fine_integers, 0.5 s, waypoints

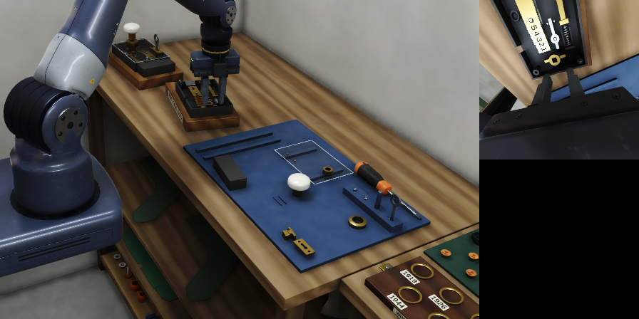R 508 213 79, 0 0 -100, 98 -19 0, 30. Base. Camera -147 -972 755, 45 72 -53, 87 -50 7
50830,21287,7873,-24150,-20019,-9,2966,0,0,0

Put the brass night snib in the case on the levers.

47731,1846,7920,-23978,-20229,31,2966,-20,13,-3
